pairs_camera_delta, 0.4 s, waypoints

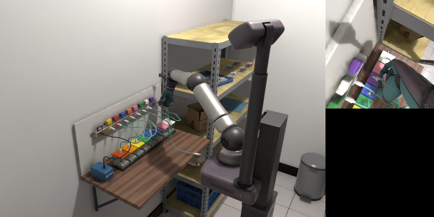R -19 -10 1912, -59 80 -12, 38 41 83, 0, tips 18 35 106, 19 55 108, 7 45 62, -10 44 56, -22 42 51. Base. Camera 1854, 0 -91 -41

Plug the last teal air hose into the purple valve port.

position x=-13 y=+6 z=+31 rotation rx=+0.3 ry=+0.1 rz=+0.3 grip=-1 thumb thumb_x=+2 thumb_y=+7 thumb_z=-3 index index_x=+1 index_y=-7 index_z=-4 middle middle_x=+0 middle_y=+0 middle_z=+0 ring ring_x=+0 ring_y=-1 ring_z=+0 little little_x=+0 little_y=+0 little_z=-1 | base forward=+0 left=+0 turn_left=+0.0
